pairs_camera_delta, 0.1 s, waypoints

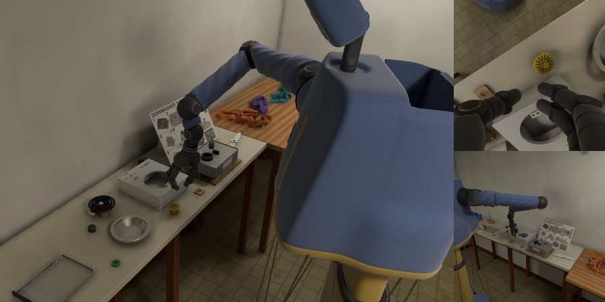R -193 137 1672, -25 79 56, -88 6 -47, 25, tips 0 -24 176, 15 23 178, -15 23 178. Base. Camera 1108, 8 -86 -51

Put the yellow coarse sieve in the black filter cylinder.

position x=-14 y=+24 z=-32 rotation rx=-1.2 ry=-5.4 rz=-12.5 grip=+1 thumb thumb_x=+0 thumb_y=-1 thumb_z=+0 index index_x=+0 index_y=+1 index_z=+0 middle middle_x=+0 middle_y=+1 middle_z=+0 | base forward=+0 left=+0 turn_left=+0.0
